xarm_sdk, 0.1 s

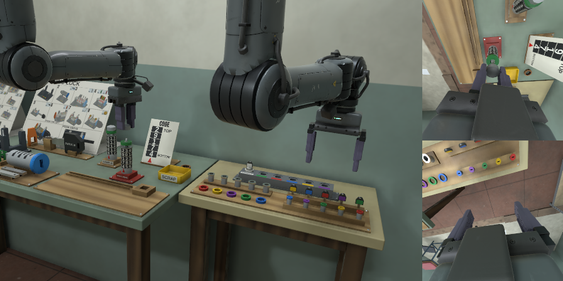R 394 -345 993, 0 0 -100, 0 -100 0, 94. L 418 285 984, 0 0 -100, 98 -20 0, 28. Base. Camera -416 -399 1244, 87 40 -27, 43 -90 5
right.set_servo_cartesian([394.0, -344.8, 993.4, 180.0, 0.0, 0.0])
right.set_gripper_position(850)
left.set_servo_cartesian([417.6, 285.4, 984.1, 179.7, 0.0, 78.5])
left.set_gripper_position(258)
base.move(0.0, 0.0, 0.0)

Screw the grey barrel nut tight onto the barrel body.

right.set_servo_cartesian([394.1, -344.9, 993.7, 180.0, 0.0, 0.0])
left.set_servo_cartesian([417.6, 285.4, 978.1, 179.7, 0.0, 78.5])
left.set_gripper_position(3)
base.move(0.0, 0.1, 0.0)
